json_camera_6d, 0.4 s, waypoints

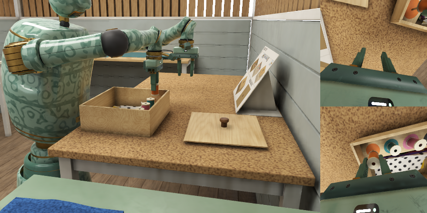R -23 -85 1250, 1 96 28, -24 27 -93, 31. L 118 -154 1347, 0 96 29, -97 -7 24, 46. Base. Camera 1202, 0 -96 -29
{"right": {"position": [-0.023, -0.085, 1.250], "rotation": [0.970, 0.061, -0.233, -0.241, 0.269, -0.932], "gripper": 0.031}, "left": {"position": [0.118, -0.154, 1.347], "rotation": [-0.247, 0.283, -0.927, -0.969, -0.071, 0.237], "gripper": 0.046}, "base": [0.000, 0.000, 0.000]}

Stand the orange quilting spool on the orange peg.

{"right": {"position": [-0.023, -0.075, 1.253], "rotation": [0.971, 0.060, -0.233, -0.241, 0.272, -0.932], "gripper": 0.027}, "left": {"position": [0.118, -0.154, 1.347], "rotation": [-0.247, 0.283, -0.927, -0.969, -0.071, 0.237], "gripper": 0.046}, "base": [0.000, 0.000, 0.000]}
